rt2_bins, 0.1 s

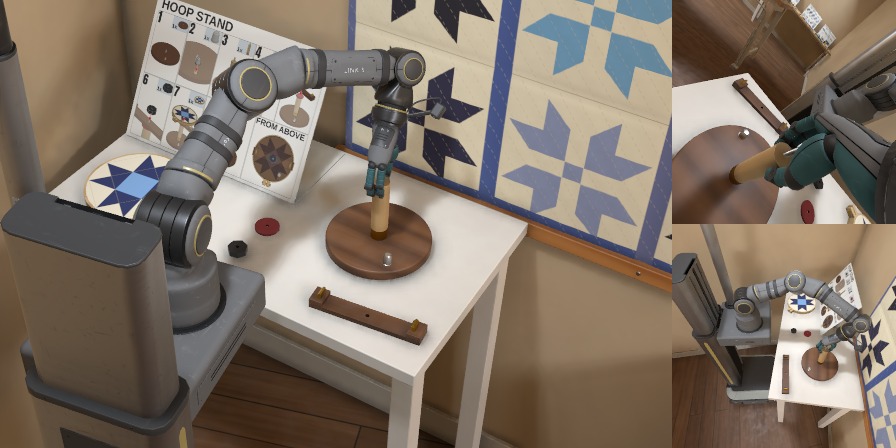R 439 -208 144, 0 0 -100, -100 6 0, 25, tips 11 20 104, 20 57 105, 5 57 105. Base. Camera -1040 -696 1425, 70 27 -66, 37 -93 1

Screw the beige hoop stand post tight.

0 128 128 128 128 128 128 224 129 129 128 128 128 128 128 128 128 128 128 128
